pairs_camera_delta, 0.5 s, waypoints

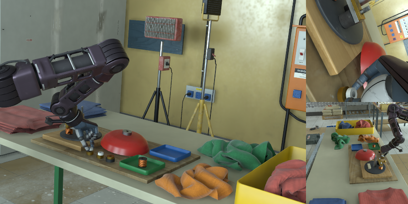R -224 159 1450, 28 96 7, 42 -19 89, 7, tips 13 25 105, 13 52 105, 6 37 54, -9 36 49, -18 35 44. Base. Camera 505, 7 -98 -20

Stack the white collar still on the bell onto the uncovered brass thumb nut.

position x=+0 y=+5 z=+1 rotation rx=+0.2 ry=+0.1 rz=-0.4 grip=-7 thumb thumb_x=+1 thumb_y=+7 thumb_z=-2 index index_x=+1 index_y=-6 index_z=-1 middle middle_x=+0 middle_y=+0 middle_z=+0 ring ring_x=+0 ring_y=+0 ring_z=+0 little little_x=+1 little_y=-1 little_z=-1 | base forward=+0 left=+0 turn_left=+0.0
